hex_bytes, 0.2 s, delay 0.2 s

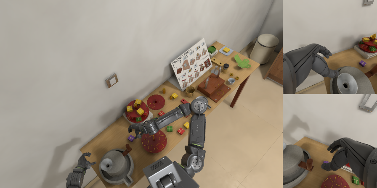R -191 1201 529, -36 90 -23, -62 -5 78, 44, tips 13 11 105, 20 67 105, 5 68 105, -8 34 55, -18 33 50. L -441 1187 373, 44 82 38, 65 1 -76, 52, tips 13 -7 105, 20 -72 106, 6 -71 105, -8 -33 56, -18 -33 50. Base. Camera 2257, -9 81 57, 99 11 0

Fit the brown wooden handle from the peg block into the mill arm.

done
